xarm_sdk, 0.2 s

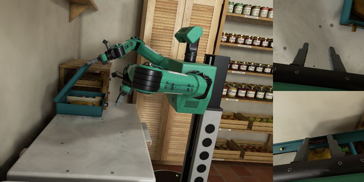R 682 -111 310, 90 -1 -44, -1 -100 0, 40. L 479 126 124, 35 0 -94, 0 -100 0, 46. Base. Camera 499 1226 473, -11 -97 -24, -99 8 11
right.set_servo_cartesian([681.8, -111.4, 309.7, -179.9, -64.1, -0.5])
right.set_gripper_position(308)
left.set_servo_cartesian([478.7, 125.9, 124.0, -179.8, -20.3, -0.1])
left.set_gripper_position(355)
base.move(0.0, 0.0, 0.0)

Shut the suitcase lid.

right.set_servo_cartesian([675.1, -111.3, 305.7, -179.9, -63.7, -0.4])
right.set_gripper_position(277)
left.set_servo_cartesian([478.6, 126.0, 123.9, -179.9, -20.3, -0.1])
base.move(0.0, 0.1, 0.0)
